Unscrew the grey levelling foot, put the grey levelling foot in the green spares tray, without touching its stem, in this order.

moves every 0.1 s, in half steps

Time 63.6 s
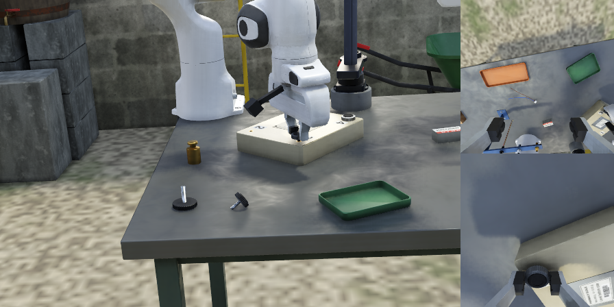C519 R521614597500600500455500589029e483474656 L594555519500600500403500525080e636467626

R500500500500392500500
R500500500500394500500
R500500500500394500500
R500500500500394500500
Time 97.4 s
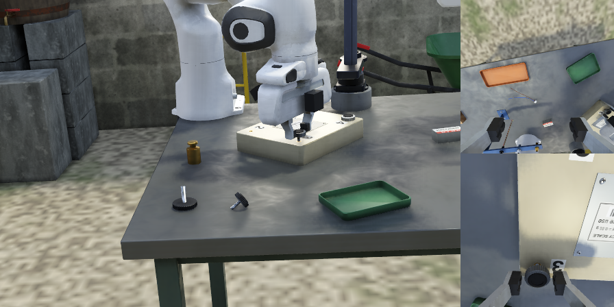C519 R521613597500600500572500570038e443489643 L594555519500600500403500525080e636467626

R500500500500604500500
R500500500500606500500
R500500500500604500500
R500500500500604500500
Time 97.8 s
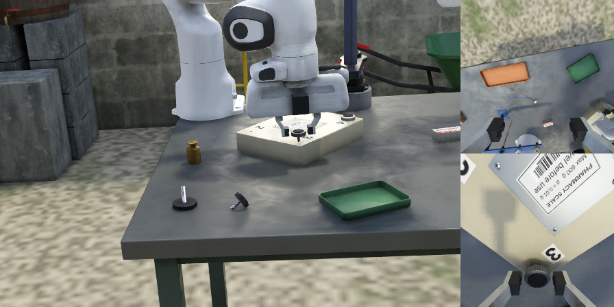C519 R521613597500600500600500495038e450484645 L594555519500600500403500525080e636467626

R500500500500604500500
R500500500498602500500
R500500500498602500500
R500500500500602500500
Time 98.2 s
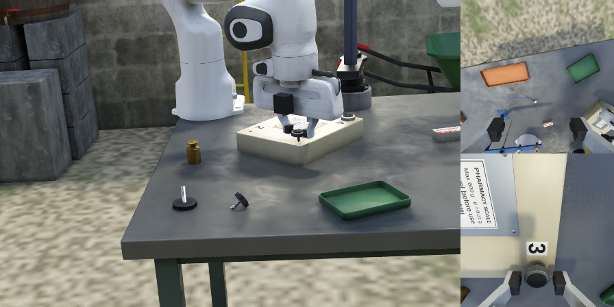C519 R521613597500600500564500423038e458480647 L594555519500600500403500525080e636467626

R500500500500602500500e526490507
R500500500500602500500
R500500500500604500500
R500500500500604500500
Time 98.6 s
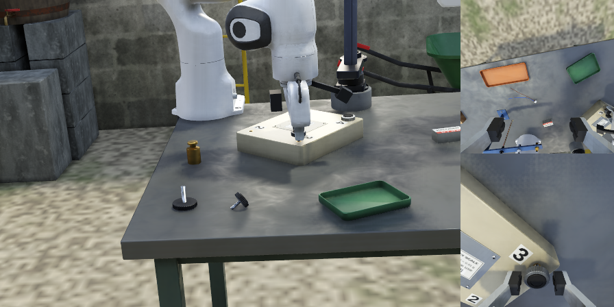C519 R521613596500600500488500401038e464478649 L594555519500600500403500525080e636467626

R500498500500602500500
R500498502500602500500
R500500502500602502500
R500500500500602502500
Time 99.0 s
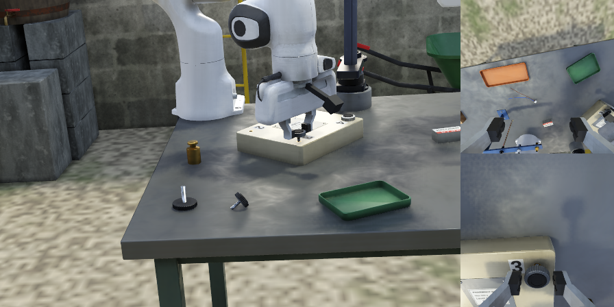C519 R521613597500600500420500440038e471476652 L594555519500600500403500525080e636467626

R500500500500602500500
R500500500500602500500
R500500500500602500500
R502500500498602500500
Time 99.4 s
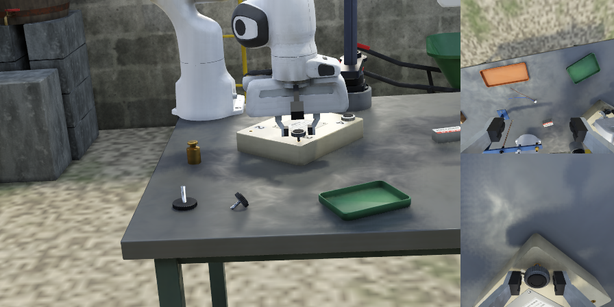C519 R521613597501600500402501518038e476474654 L594555519500600500403500525080e636467626

R500500500500604502500e516498507
R500498500500604502500
R500500500500602500500
R500500502500596500489
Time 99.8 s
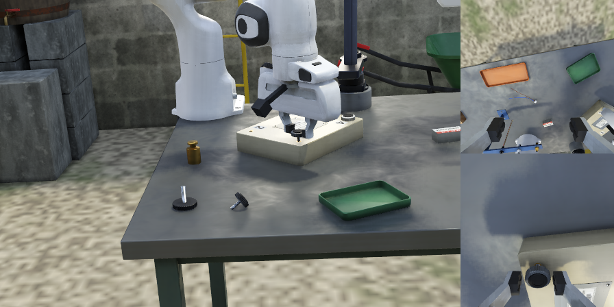C519 R521613597500600500445500584038e481474656 L594555519500600500403500525080e636467626

R500500500500568500500
R502500500500534500500
R500500500500512500500
R500500500500500500495
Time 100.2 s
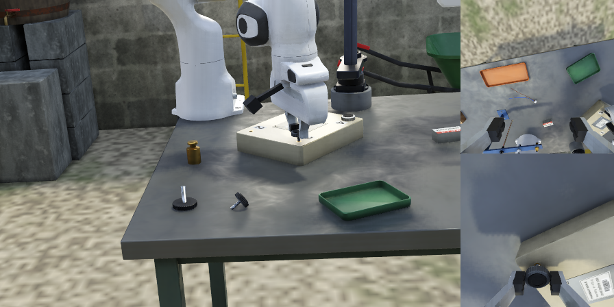C519 R521613597500600500468500595029e482473657 L594555519500600500403500525080e636467626

R500500500500498500500
hold
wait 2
R500500500500454500500
R500500500500408500500
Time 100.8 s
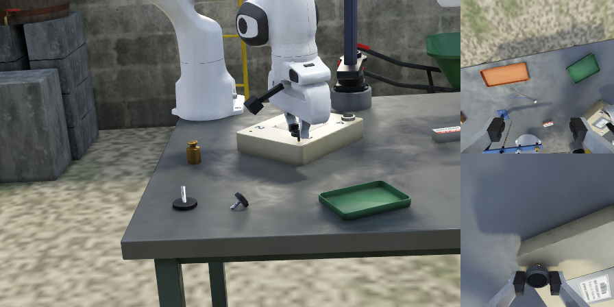C519 R521613597500600500454500589029e482474656 L594555519500600500403500525080e636467626

R500500500500394500500
R500500500500394500500
R500500500500394500500
R500500500498394500500e475504488
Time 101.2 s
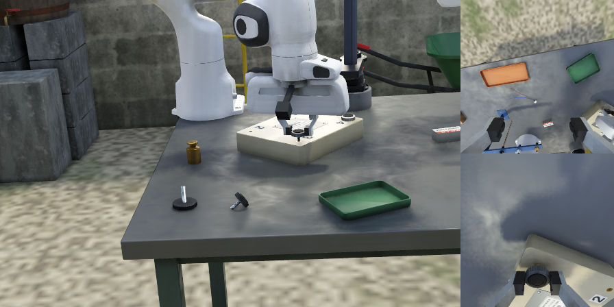C519 R521613597500600501403500525029e478474654 L594555519500600500403500525080e636467626

R500500500498394500500
R500500500500394500500
R500500500500396500500
R500500500500396500500
